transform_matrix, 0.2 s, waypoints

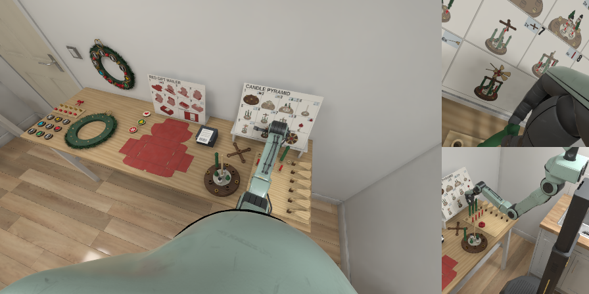R 765 -72 169, 1 0 -100, 96 -27 1, 5, tips 19 37 148, 21 71 150, 8 52 85, -13 49 75. Base. Camera 101 22 936, 57 18 -80, 30 -95 0
matrix: 0.266 0.964 0.006 0.765 0.964 -0.266 -0.004 -0.072 -0.003 0.007 -1.000 0.169; gripper: 0.005; thumb: 0.019 0.037 0.148; index: 0.021 0.071 0.150; middle: 0.008 0.052 0.085; ring: -0.013 0.049 0.075
base: 0.000 0.000 0.000

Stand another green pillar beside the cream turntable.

matrix: 0.261 0.965 0.002 0.764 0.965 -0.261 0.002 -0.072 0.003 0.001 -1.000 0.186; gripper: 0.000; thumb: 0.021 0.056 0.142; index: 0.024 0.053 0.144; middle: 0.008 0.052 0.080; ring: -0.013 0.049 0.072
base: 0.001 0.000 0.000
